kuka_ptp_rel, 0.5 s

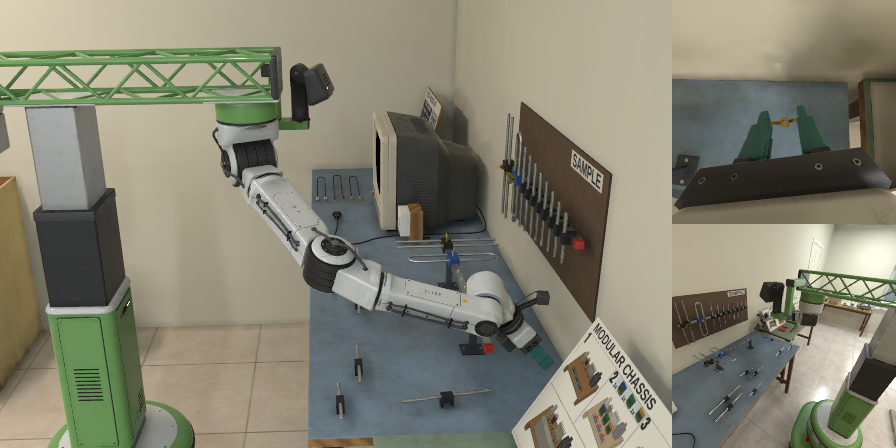R joints 64 69 -95 57 -88 38 -28, 975 -257 106, 62 14 -77, 24 -97 1, 35. Torso joints 471. Base. Camera 540 -1680 978, -1 93 -36, 100 0 -2

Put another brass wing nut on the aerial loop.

PTP_REL {A1 6.49, A2 9.04, A3 -2.56, A4 24.25, A5 -11.62, A6 3.22, A7 25.95}
GRIP(24.7)
